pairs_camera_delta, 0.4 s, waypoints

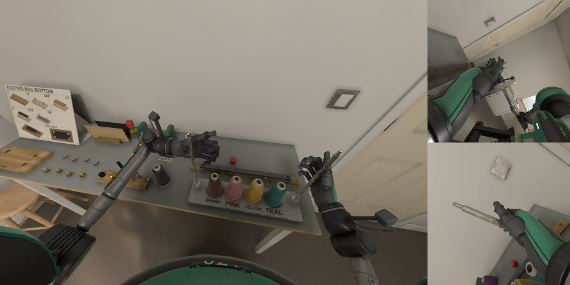R 274 63 459, -68 -64 37, 71 -43 56, 0, tips 65 96 79, 23 70 100, 5 72 105, -12 67 100, -30 59 85. L -19 46 404, 55 46 -70, -84 28 -47, 0, tips 64 -96 80, 22 -70 99, 5 -72 105, -12 -67 100, -30 -59 86. Base. Head 4 44. Camera 595, 0 -70 -71

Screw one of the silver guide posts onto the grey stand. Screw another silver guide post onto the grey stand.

R: position x=-16 y=+9 z=-10 rotation rx=+1.0 ry=-0.5 rz=+1.9 thumb thumb_x=-1 thumb_y=+0 thumb_z=+2 index index_x=+0 index_y=+0 index_z=+0 middle middle_x=+0 middle_y=+0 middle_z=+0 ring ring_x=+0 ring_y=+0 ring_z=+0 little little_x=+0 little_y=-1 little_z=+0 | L: position x=+24 y=+11 z=-10 rotation rx=-0.7 ry=+0.1 rz=-0.1 thumb thumb_x=+0 thumb_y=+1 thumb_z=+1 index index_x=+0 index_y=+0 index_z=+0 middle middle_x=+0 middle_y=+0 middle_z=+0 ring ring_x=+0 ring_y=+0 ring_z=+0 little little_x=+0 little_y=+0 little_z=+0 | base forward=+0 left=+0 turn_left=+0.0
